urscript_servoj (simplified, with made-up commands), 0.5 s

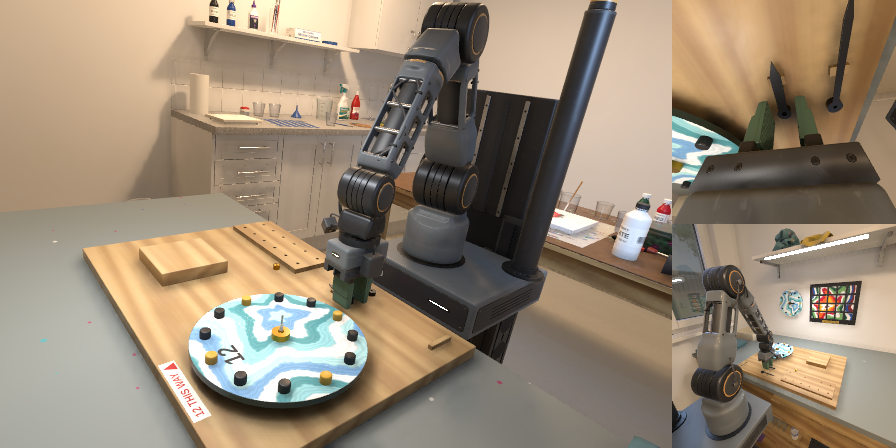R joints -12 14 133 0 33 102, 379 67 34, 0 0 -100, -100 0 0, 29. Torso joints 486. Base. Camera 858 517 393, -64 -69 -33, -75 65 12
servoj([-0.2069, 0.2503, 2.3154, -0.0012, 0.5773, 1.7833])
rq_move(177)
set_torso([0.486])
set_base([0.000, 0.000, 0.0000])

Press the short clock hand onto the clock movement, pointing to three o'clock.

rq_move(255)
